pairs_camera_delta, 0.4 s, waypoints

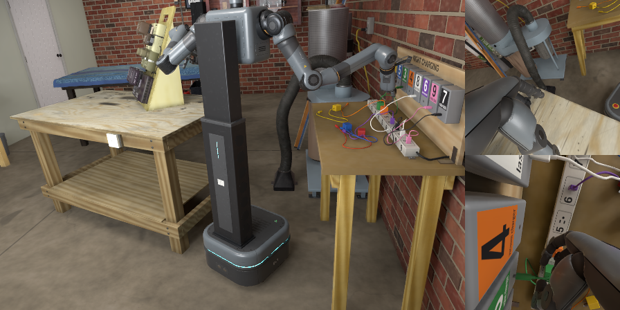R 803 -342 1654, 59 -2 81, -15 98 13, 12, tips 17 27 108, 26 66 109, 6 44 75, -13 40 67. L -252 -558 2121, -3 97 22, -88 8 -47, 71, tips 17 13 122, 29 -104 124, 6 -44 75, -13 -40 67. Base. Camera 1438, -8 -92 -39

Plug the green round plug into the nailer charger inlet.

R: position x=+16 y=+3 z=+27 rotation rx=+3.0 ry=-1.6 rz=+16.5 grip=-1 thumb thumb_x=-1 thumb_y=+0 thumb_z=+0 index index_x=+0 index_y=+1 index_z=+0 middle middle_x=+0 middle_y=+0 middle_z=-1 ring ring_x=+0 ring_y=+0 ring_z=+0 | L: position x=+0 y=+0 z=+0 thumb thumb_x=+0 thumb_y=+0 thumb_z=+0 index index_x=+0 index_y=-2 index_z=+0 middle middle_x=+0 middle_y=+0 middle_z=+0 ring ring_x=+0 ring_y=+0 ring_z=+0 | base forward=+0 left=+0 turn_left=+0.0
